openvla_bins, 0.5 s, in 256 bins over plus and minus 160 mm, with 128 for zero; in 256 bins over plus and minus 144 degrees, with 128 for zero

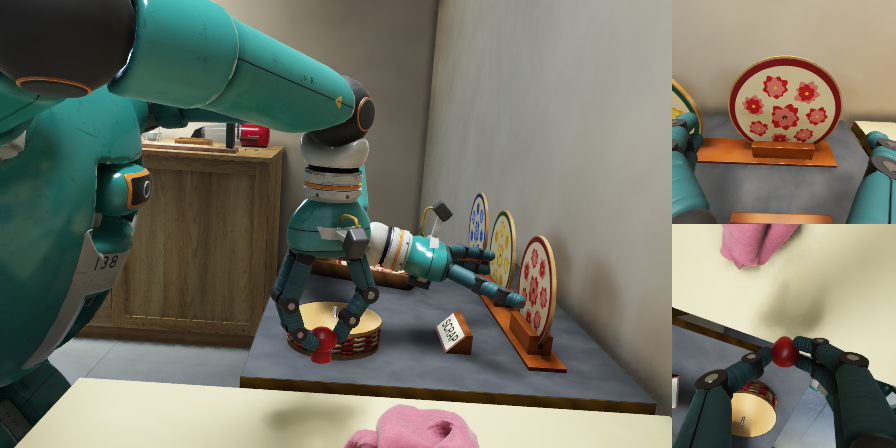R -14 116 691, -6 98 20, -91 3 -40, 20, tips 0 -20 144, 12 18 146, -12 18 146. L 239 81 905, 96 28 4, -1 21 -98, 126, tips 0 94 133, 12 -93 134, -12 -93 135. Base. Camera 338, 6 -98 -20

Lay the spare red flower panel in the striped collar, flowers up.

128 128 128 128 128 128 11 128 128 128 128 128 128 128 128 128 130 129 128 128 128 127 255 128 128 128 128 128 128 128 128 128 128 128 128
